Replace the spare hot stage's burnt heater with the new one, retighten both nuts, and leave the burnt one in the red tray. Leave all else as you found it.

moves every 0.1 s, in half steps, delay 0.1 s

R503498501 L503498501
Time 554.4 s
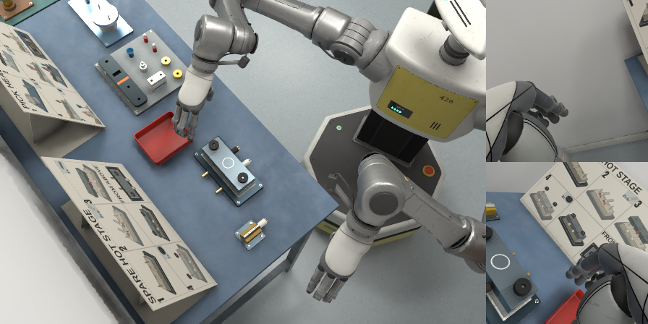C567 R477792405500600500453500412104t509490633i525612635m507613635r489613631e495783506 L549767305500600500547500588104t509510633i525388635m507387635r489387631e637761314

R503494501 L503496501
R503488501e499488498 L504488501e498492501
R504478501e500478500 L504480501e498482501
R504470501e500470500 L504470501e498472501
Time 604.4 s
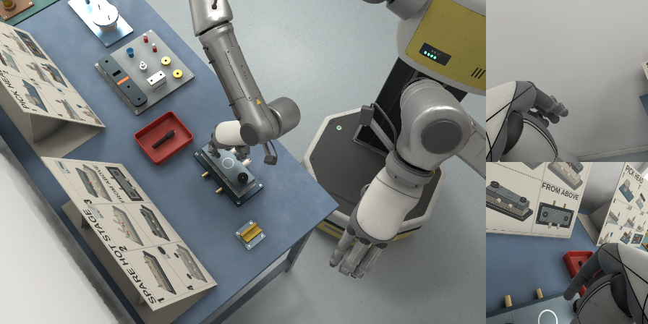C567 R496798380500600501400500506023t514523634i516578635m507547580r489543571e484700438 L549702305500600500547500588104t509510633i525388635m507387635r489387631e637696314

R519498481498432501500
R518496483499432498500e500480532
R518496483499432498500
R519496483497432499500
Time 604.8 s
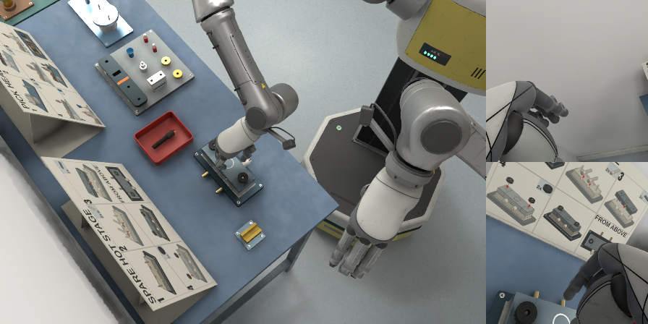C567 R500798375500600501414500449023t514523634i516578635m507547580r489543571e484695446 L549702305500600500547500588104t509510633i525388635m507387635r489387631e637696314

R518498483497434499500
R515498482497434499500
R514500485497436499500
R513504487499444498500
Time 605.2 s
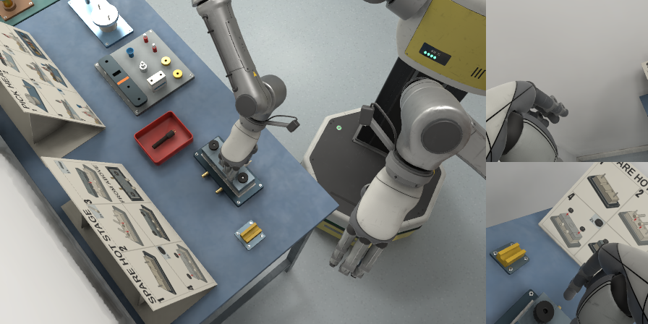C567 R504799371499600500449500414023t514523634i516578635m507547580r489543571e484693453 L549702305500600500547500588104t509510633i525388635m507387635r489387631e637696314

R511514490499460498500
R507526491497476499500e499508479
R505530496499490498500
R504526499499498498500
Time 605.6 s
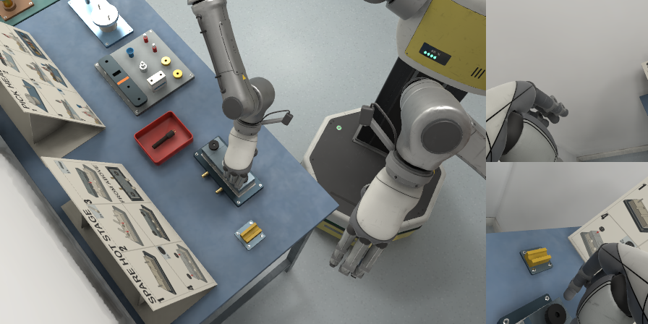C567 R505803369499600500469500405023t514523634i516578635m507547580r489543571e484693452 L549702305500600500547500588104t509510633i525388635m507387635r489387631e637696314

R503514501
hold
hold
R503498501
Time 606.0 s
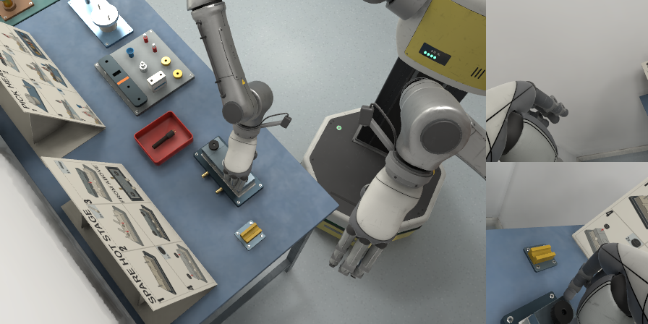C567 R505806369500600500469500405023t514523634i516578635m507547580r489543571e484696450 L549702305500600500547500588104t509510633i525388635m507387635r489387631e637696314

Rt500502500i500498500
Rt501505500i500495500
Rt501505500
Rt501505500i500495500
Rt501504500i500495500
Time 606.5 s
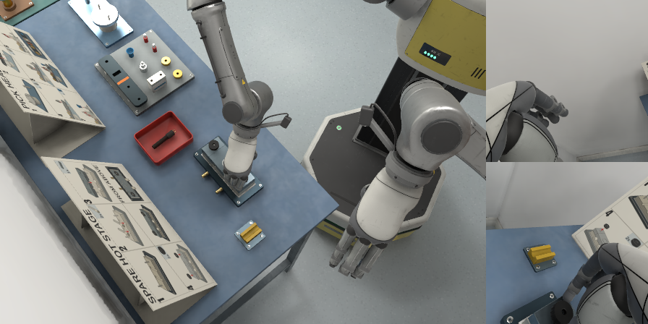C567 R505806369500600500469500405017t515527634i516575635m507547580r489543571e484696450 L549702305500600500547500588104t509510633i525388635m507387635r489387631e637696314

Rt501504500i500495500
Rt501504500i501495500
Rt500501500i500498500
Rt501512497i502488497m499500499r500500499
